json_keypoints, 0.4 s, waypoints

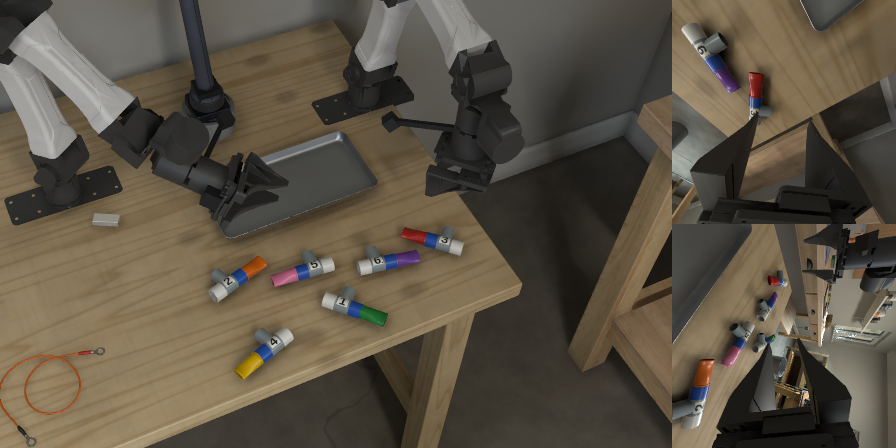R 319 2 951, 53 74 -41, 10 43 90, 34. L 373 271 909, 3 -2 -100, -68 73 -3, 64. Camera 1245 -395 2139, -54 30 -78, 44 90 4
{"right": {"points": [255.6, -87.5, 1000.5, 316.0, -9.8, 926.7, 321.4, 13.4, 975.7]}, "left": {"points": [369.7, 273.6, 1029.2, 344.4, 301.7, 907.9, 401.7, 240.5, 910.7]}}

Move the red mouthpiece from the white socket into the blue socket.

{"done": true}
